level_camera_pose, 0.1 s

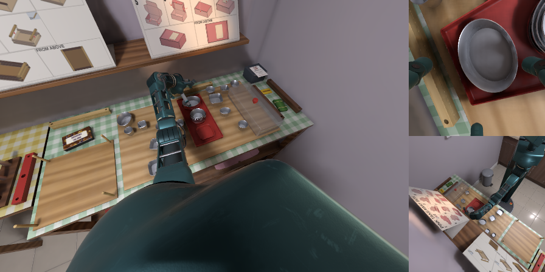R -120 562 616, 19 93 31, -50 36 -78, 121, tips 0 -68 153, 60 35 153, -60 35 153. Base. Head -42 59. Camera 651, 0 85 52, 100 0 0
R470641404519593531450536422121t500500500i500500500m500500500 B500500500 E500500

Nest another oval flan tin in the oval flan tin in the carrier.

R458640400515592535463538415122m499500500
